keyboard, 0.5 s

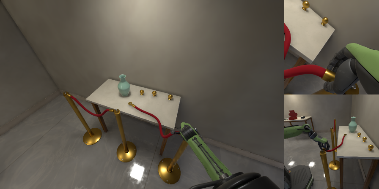R 288 740 401, 7 100 3, 35 -5 94, 28, tips 15 23 124, 24 66 125, 6 66 125, -10 43 56. Base. Camera 1628, 0 67 74, 100 0 0

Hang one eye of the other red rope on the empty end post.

> z11 thumb 0 -9 0 index 0 9 0 middle 0 9 0 ring 0 0 3
